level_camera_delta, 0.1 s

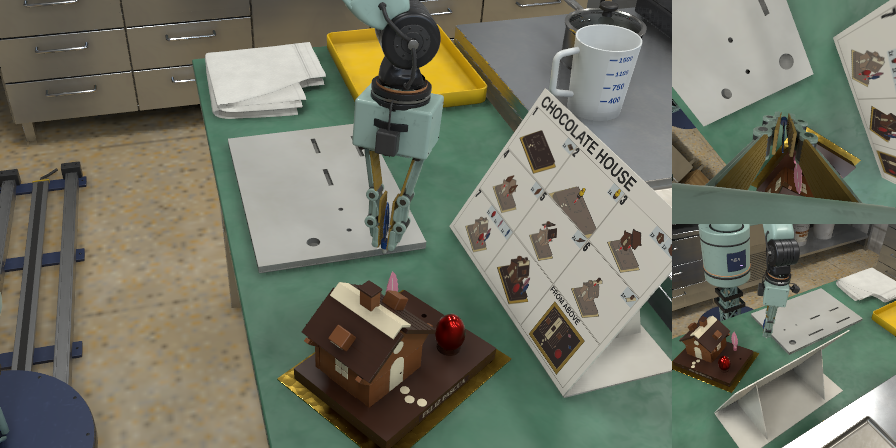R 82 820 1055, -6 99 -10, 94 2 -35, 13. Camera 909, 0 61 80, 100 0 0

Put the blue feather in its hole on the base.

R523499450498520500496
